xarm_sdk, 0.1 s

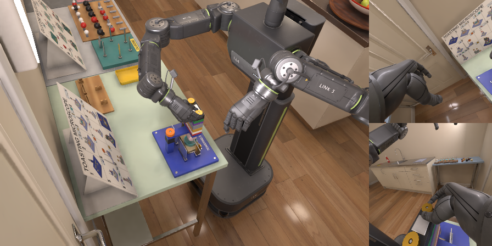R 423 71 244, -76 11 -65, 14 99 0, 10, tips 14 23 104, 12 55 105, 5 36 60, -8 34 53, -18 33 48. L 471 281 420, 0 0 -100, -100 4 0, 33, tips 13 -8 105, 12 -70 105, 5 -37 62, -9 -34 56, -18 -32 50. Base. Camera 926 606 1046, -41 -50 -76, -81 58 6
right.set_servo_cartesian([423.2, 71.0, 244.2, 179.7, -49.8, 172.0])
right.set_gripper_position(108)
right.move_thumb(14.1, 22.7, 104.2)
right.move_index(12.4, 54.6, 105.1)
right.move_middle(5.5, 36.3, 60.0)
right.move_ring(-7.9, 33.6, 53.5)
right.move_little(-17.6, 32.9, 48.3)
left.set_servo_cartesian([471.3, 280.6, 419.5, 179.9, -0.1, -92.3])
left.set_gripper_position(347)
left.move_thumb(13.0, -7.9, 104.5)
left.move_index(12.4, -70.2, 105.3)
left.move_middle(5.5, -36.7, 62.1)
left.move_ring(-8.6, -33.7, 55.7)
left.move_little(-18.2, -32.5, 49.9)
base.move(0.0, 0.0, 0.0)

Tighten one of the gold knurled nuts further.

right.set_servo_cartesian([423.4, 71.2, 243.4, 179.8, -49.9, 167.9])
right.set_gripper_position(0)
right.move_thumb(14.1, 39.7, 99.2)
right.move_index(15.4, 37.7, 99.1)
right.move_middle(5.5, 36.3, 57.8)
right.move_ring(-7.9, 33.6, 52.2)
right.move_little(-17.0, 33.1, 46.7)
left.set_servo_cartesian([471.5, 280.3, 419.5, 179.9, -0.1, -92.4])
left.set_gripper_position(344)
left.move_thumb(12.9, -8.3, 104.5)
left.move_index(12.4, -70.3, 105.3)
left.move_middle(5.5, -36.7, 62.2)
left.move_ring(-8.6, -33.7, 55.9)
left.move_little(-17.4, -32.3, 49.3)
base.move(0.0, -0.1, 0.0)
